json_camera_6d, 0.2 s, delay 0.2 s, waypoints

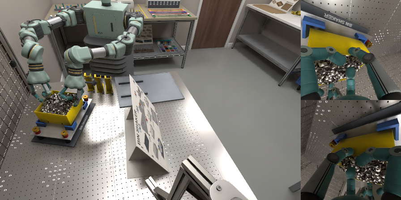R -546 0 847, -1 95 32, 87 -15 47, 10, tips 0 -1 147, 17 10 108, -16 10 108. L -380 19 840, -16 93 32, 78 32 -53, 11, tips 0 2 148, 17 -9 108, -16 -10 108. Base. Camera 767, 6 -72 -69
{"right": {"position": [-0.546, 0.000, 0.847], "rotation": [-0.490, -0.282, 0.825, 0.872, -0.148, 0.467], "gripper": 0.010, "thumb": [0.000, -0.001, 0.147], "index": [0.017, 0.010, 0.108], "middle": [-0.016, 0.010, 0.108]}, "left": {"position": [-0.380, 0.019, 0.840], "rotation": [0.600, -0.168, 0.782, 0.784, 0.318, -0.533], "gripper": 0.011, "thumb": [0.000, 0.002, 0.148], "index": [0.017, -0.009, 0.108], "middle": [-0.016, -0.010, 0.108]}, "base": [0.000, 0.000, 0.000]}

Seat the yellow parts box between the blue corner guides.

{"right": {"position": [-0.531, 0.011, 0.860], "rotation": [-0.500, -0.267, 0.824, 0.866, -0.166, 0.472], "gripper": 0.025, "thumb": [0.000, 0.024, 0.129], "index": [0.016, 0.010, 0.108], "middle": [-0.016, 0.010, 0.108]}, "left": {"position": [-0.396, 0.026, 0.855], "rotation": [0.615, -0.139, 0.776, 0.765, 0.346, -0.543], "gripper": 0.025, "thumb": [0.000, -0.025, 0.128], "index": [0.017, -0.009, 0.108], "middle": [-0.017, -0.010, 0.108]}, "base": [0.000, 0.000, 0.000]}
